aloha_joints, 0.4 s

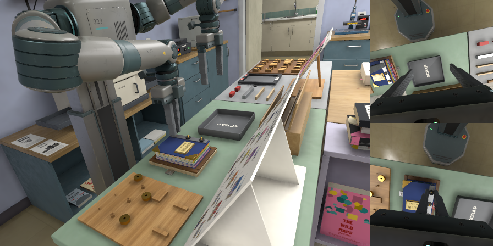R joints 83 31 -100 128 77 -83 95, 441 -96 76, 0 0 -100, -6 100 0, 17. L joints 115 37 -118 130 -82 68 -94, 459 167 191, 0 1 -100, 0 100 1, 121. Torso joints 779. Camera 891 -651 431, -53 73 -42, 83 54 -11
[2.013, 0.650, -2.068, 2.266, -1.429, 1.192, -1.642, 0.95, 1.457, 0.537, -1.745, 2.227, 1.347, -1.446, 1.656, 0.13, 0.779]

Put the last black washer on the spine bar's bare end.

[2.013, 0.650, -2.068, 2.266, -1.429, 1.192, -1.641, 0.95, 1.439, 0.535, -1.755, 2.219, 1.323, -1.439, 1.655, 0.00, 0.779]
